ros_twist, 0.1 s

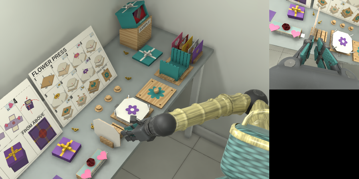R 625 5 935, 61 30 -73, 45 -89 0, 14. Base. Camera -182 441 2143, 60 -35 -72, -50 -87 0

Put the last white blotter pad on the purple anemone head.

twist: {linear: {x: -0.023, y: 0.028, z: -0.003}, angular: {x: 0.00, y: 0.00, z: 0.00}}
gripper: {position: 0.014}
cmd_vel: {linear: {x: 0.000, y: 0.000}, angular: {z: 0.00}}
